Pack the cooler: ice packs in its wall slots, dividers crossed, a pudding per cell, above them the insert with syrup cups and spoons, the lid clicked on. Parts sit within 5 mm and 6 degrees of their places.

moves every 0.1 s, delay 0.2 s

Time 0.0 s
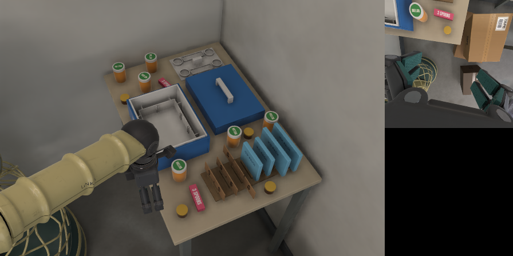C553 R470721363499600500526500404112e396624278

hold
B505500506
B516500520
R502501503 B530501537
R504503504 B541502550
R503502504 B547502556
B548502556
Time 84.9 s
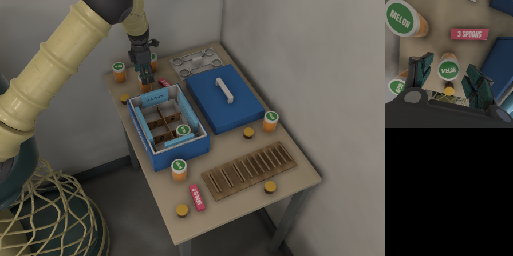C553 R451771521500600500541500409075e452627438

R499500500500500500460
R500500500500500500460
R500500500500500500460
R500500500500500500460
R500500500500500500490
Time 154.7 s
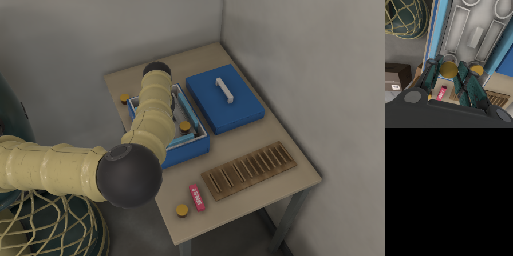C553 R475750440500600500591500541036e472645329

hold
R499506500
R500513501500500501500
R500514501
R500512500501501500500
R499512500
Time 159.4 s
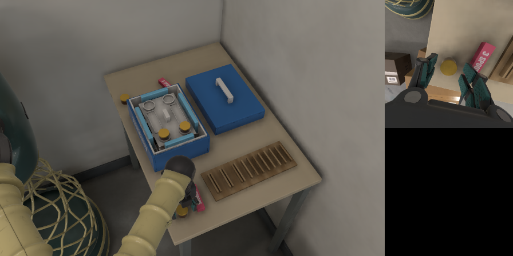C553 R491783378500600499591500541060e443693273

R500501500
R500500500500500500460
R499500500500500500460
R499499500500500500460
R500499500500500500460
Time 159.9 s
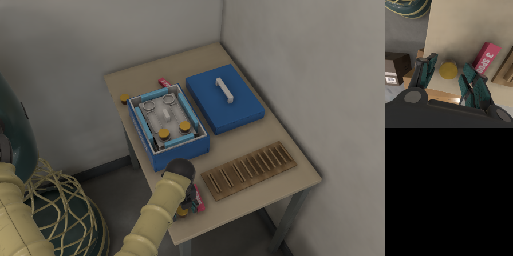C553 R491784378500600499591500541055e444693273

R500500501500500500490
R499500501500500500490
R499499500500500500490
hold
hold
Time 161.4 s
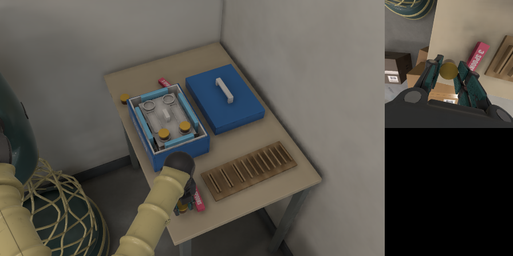C553 R491770378500600500591500541036e440696270

R490465530e519460519
R486476542
R484486549
R483491550
R483492550
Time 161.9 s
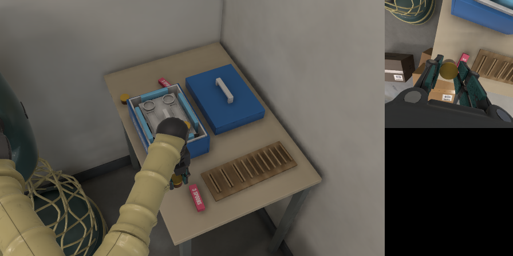C553 R485753396500600499591500541036e451673283

R483492550e524462547
R483493551e523468549
R483493551e521470550
R483492551e519472552
R482493551e516475552
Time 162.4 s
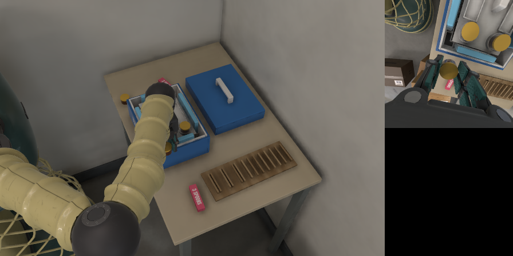C553 R476749423500600498591501541036e465651311

R482493550e513478553
R483493550e512482552
R483493551
R483493551
R483493550e505488551
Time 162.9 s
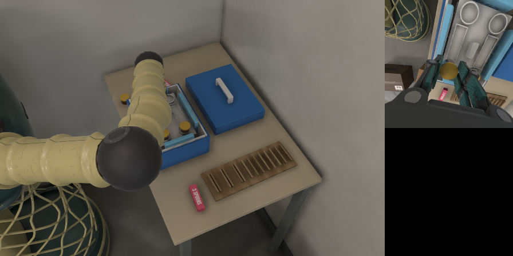C553 R467745451500600499591501541036e473638342

R484494548e504492548
R486503542e504496545
R489511534e504500540
R494517521e505505525
R498517509
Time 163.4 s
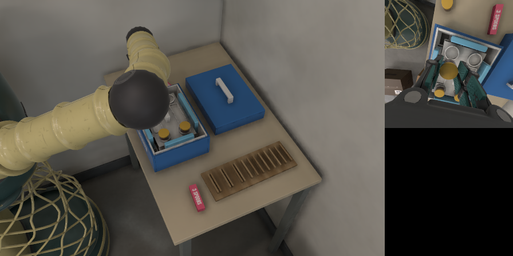C553 R459745475500600498591501541036e475634369

R499511501
R500503500501500500500
hold
hold
R501507499
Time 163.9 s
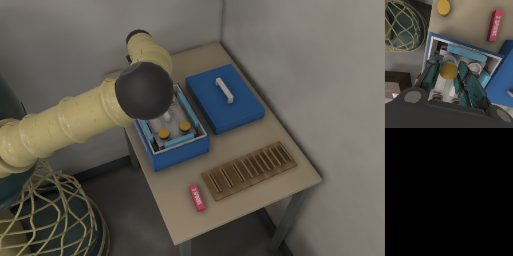C553 R458750477499600500591501541036e477636373

R501514498
R501514499
R500512500
R499512500e504507504
R500513500e505508504
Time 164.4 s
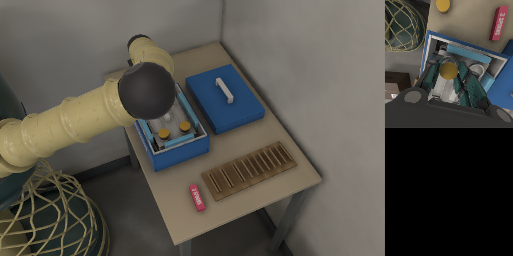C553 R459756476499600500591501541036e478638374

R500511500e504507503
R499508500e502504503
R499504500
hold
hold
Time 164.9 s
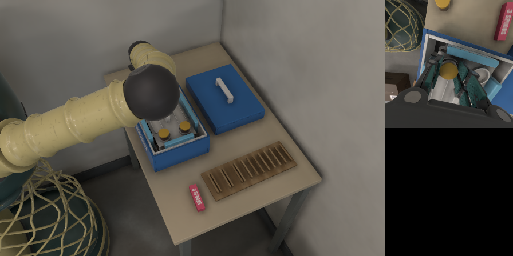C553 R459761476500600500591500541036e479640376

R500502500500500500510
R500502500500500500507
hold
hold
R499494500
R499486500
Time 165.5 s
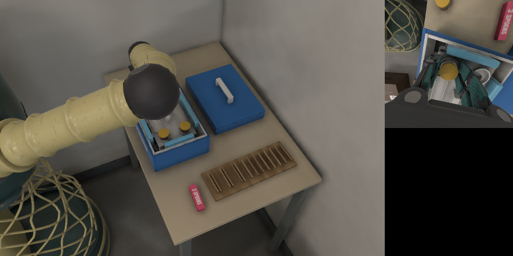C553 R459762476500600499591500541043e479640376

R499477501
R498468502e493488489
R493470507
R484483515
R477498523500500500518
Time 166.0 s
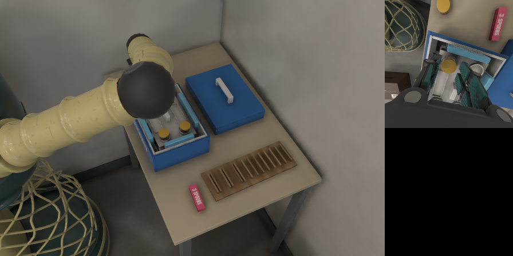C553 R458750477500600500591500541043e476635373

R472512527e498500538
R470519529e499505544
R469521529e497505547
R468523529e495507548
R469526529e494509548
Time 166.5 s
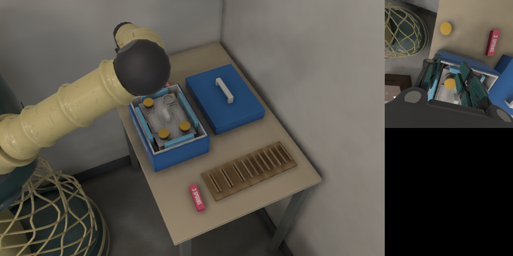C553 R444753490500600499591500541043e474634395

R475530524e495513543
R482535517e498517536
R489533510e500517527
R496525504e501512516
R499514501e502508507
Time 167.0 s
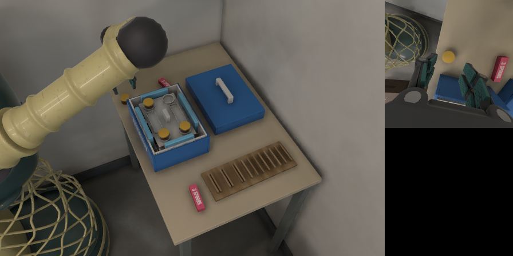C553 R431770503500600499591500541061e472641417

R499505500
hold
hold
hold
R501505499
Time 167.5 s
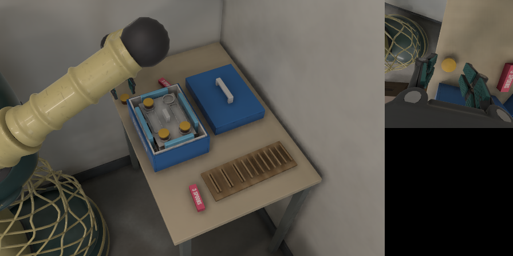C553 R430775504500600500591500541061e473643419

R501511499
R500515500
R500516500
R500514500e502509505
R500511500e502508503
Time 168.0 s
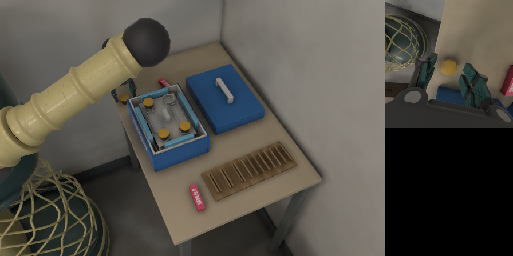C553 R430781504500600500591500540061e473646422

Re501504502
R500501500
hold
R500500500500500499460
R500500500500500499460
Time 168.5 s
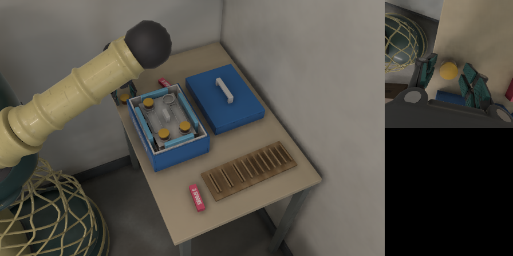C553 R430784503500600500591500540061e474648423

R500500500500500500460
R500500500500500500460
R500500500500500500490
R500500500500500500490
R500500500500500500490
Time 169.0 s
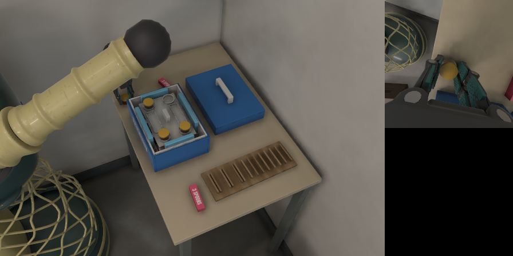C553 R430784503500600500591500540036e473648423

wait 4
R499491500
R499480500
R499468500e499485484
R501459500e499482478
R507455497e498479474
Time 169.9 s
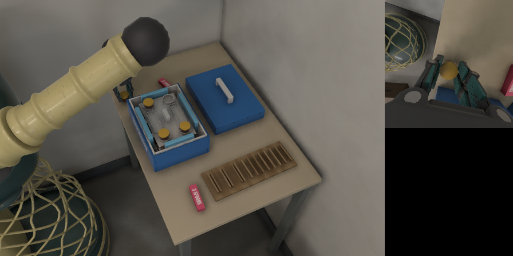C553 R430776503501600500591499540036e472643419

R513456495e500481470
R524463491
R534472487
R541479484e509500461
R543483482
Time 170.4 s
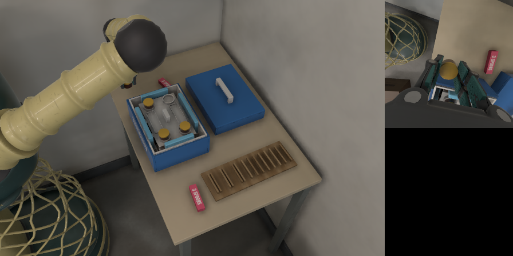C553 R441755499500600500591500541036e473634402

R543485483
R543485484e506503467
R542485484e506505469
R540488484500500500500
R535497486
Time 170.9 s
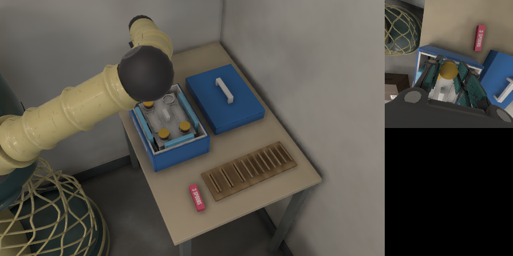C553 R465746490500600500591500541036e477637381

R528507489
R517513494
R507514498e505509501
R501510500
R499503500
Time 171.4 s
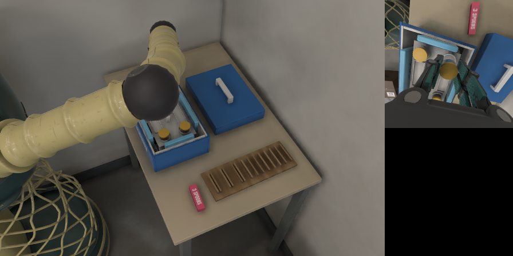C553 R477749485500600500591500541036e480641375

hold
hold
R500508500499500500500
R500515500499500501500
R500515500
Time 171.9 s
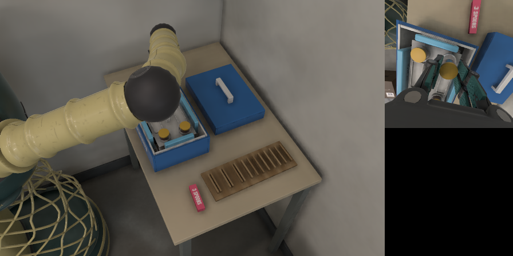C553 R477751484500600500591500541036e480642376

R499512499
R499512499
R499513500e503508503
R500511501e503508502
R500508500
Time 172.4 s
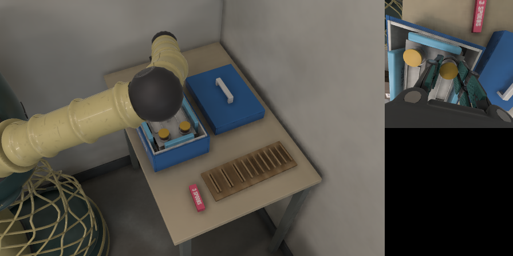C553 R477759484499600499591501541036e482645378

hold
R499502500
hold
hold
R500502500500500500510
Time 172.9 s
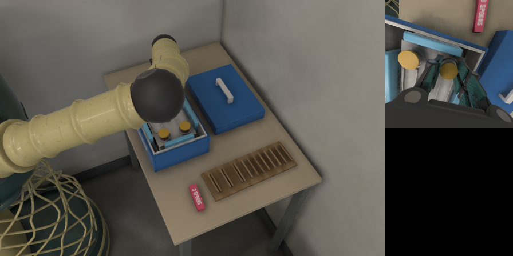C553 R477761484499600500591501541036e482646379

R500502500500500500507
hold
hold
R499494500
R499486500
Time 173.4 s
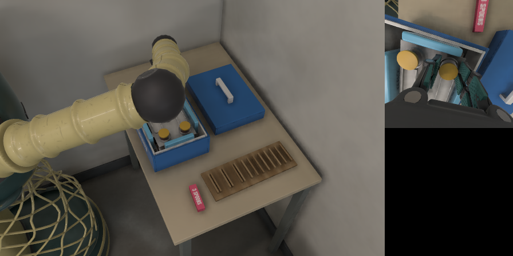C553 R477761484499600500591501541043e482646379

R500476499
R501468497e495488488
R503471490e496491481
R507482478e497495473
R510494467500501500505e497500465
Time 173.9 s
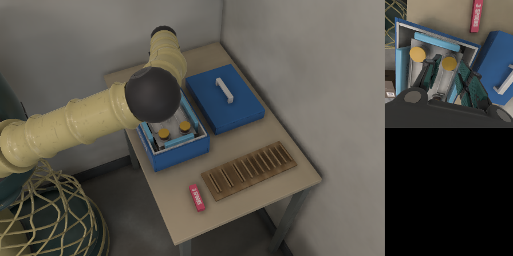C553 R478749482500600500591501541043e480641373

R512501458500502500500e498504458
R514504453e497507454
R514505452499501500500e496508453
R514505452499501500500e494510453
R514505452499502500500e492511452
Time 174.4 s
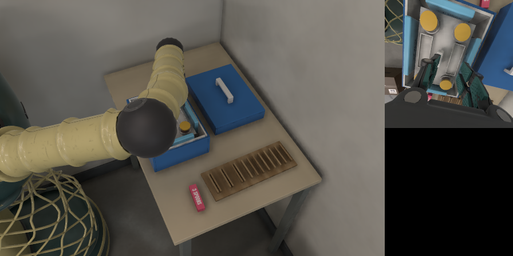C553 R485749459500600500592500539048e478643349

R514506451
R514505451500501500500
R514505452500502500500e487517452
R514505452499502500500e486519454
R515506451e484520455
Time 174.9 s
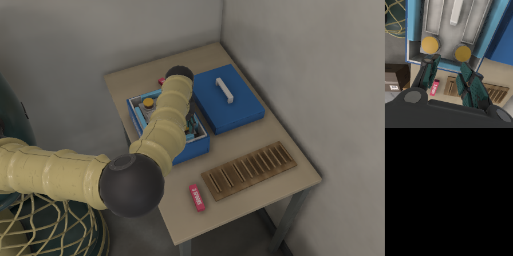C553 R492752432499600501593500536048e471651321

R515505452499501500500e482522456
R514505451499502500500e480524457
R514506452e479526458
R513511455499501499500e481529464
R512521459
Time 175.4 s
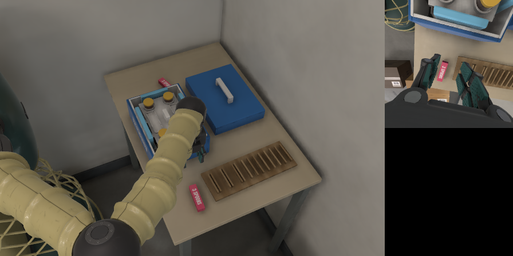C553 R501756402499600501594500533048e460665296

R509532470499501500500
R505540484
R502537495
R500527499
R499515500
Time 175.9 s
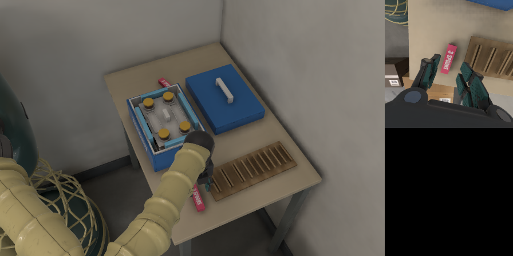C553 R504772391499600500595501532048e457675288

hold
R500500501
hold
hold
hold
hold
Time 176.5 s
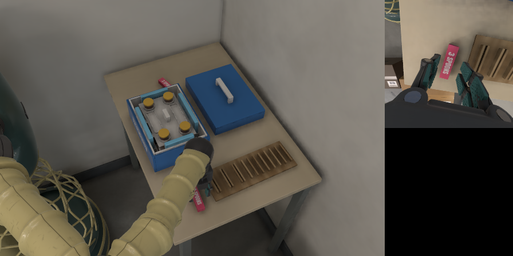C553 R504777391499600500595501532048e458675289

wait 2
R498508501500501499500e502503502
R497517502e504505503
R498519502
R499516500
R499509500
hold
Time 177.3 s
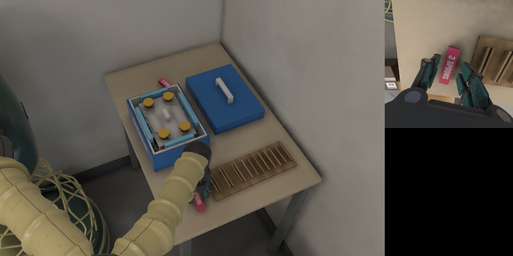C553 R503783391500600500595500532048e460677291

hold
R500499500500500500460
R500499500500500500460
R499500501500500500460
R499500501500500500471
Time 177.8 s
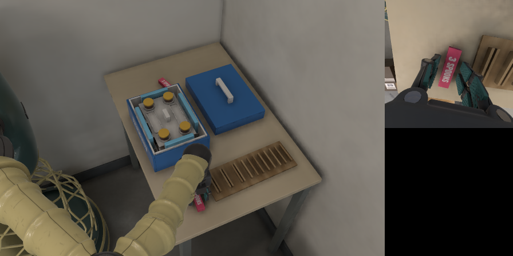C553 R503785391500600500595500532029e460677291

hold
hold
R500490500
R500479500
R499465500e491497491
R499455502e490497490
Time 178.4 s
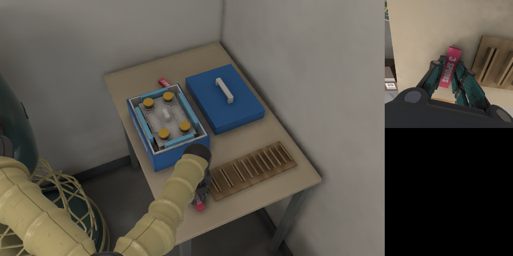C553 R503782391500600500595500531024e458676290

R497450505
R494451509
R488459521499499500500
R481470533
R477481542500498501500e516472530
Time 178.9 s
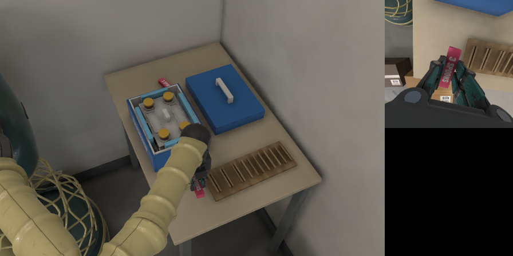C553 R502757394501600500595499532024e455670288

R474489545500498501500e518474533
R473493545500498501500e518472537
R474492546501498500500e517474540
R473492546501498500500e515475540
R473492545e514477543
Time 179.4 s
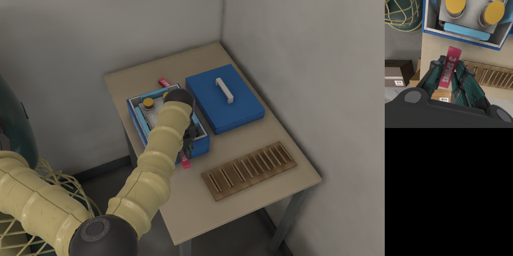C553 R489749417500600499594500535024e465654308

R474492545501498501500e513478544
R474492546e511478546
R474493545501498501500e509481547
R474494543e508485546
R477502538501498500500e508489542
